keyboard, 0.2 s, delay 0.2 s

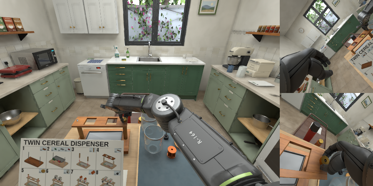R -92 489 602, 0 100 0, 39 0 92, 22, tips 11 21 104, 20 55 105, 7 56 105, -9 36 47, -18 35 43. L -533 215 212, -7 93 37, -7 36 -93, 16, tips 13 -25 105, 20 -53 105, 5 -54 106, -8 -34 55, -18 -33 50. Base. Head -28 27. Camera 670, 0 46 89, 100 0 0

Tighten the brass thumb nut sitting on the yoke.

R> e6 x15
